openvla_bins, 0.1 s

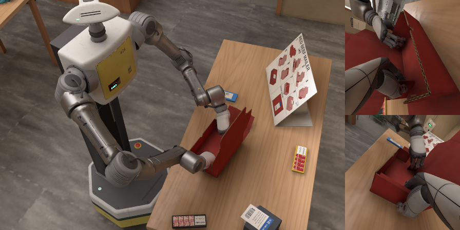R 155 251 1791, 7 62 78, 66 -61 43, 18, tips 17 39 132, 25 71 135, 6 73 135, -12 78 131. L 294 109 1879, 58 59 56, 19 -77 61, 0, tips 18 -44 133, 24 -57 135, 7 -57 134, -12 -55 130. Base. Camera 1592, -5 -62 -78

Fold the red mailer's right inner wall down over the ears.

128 128 128 128 128 128 0 128 129 128 128 127 128 128 127 128 128 128 128 128 128 128 128 128 128 0 128 128 128 128 128 128 128 128 128 128 128 128 128 128 128
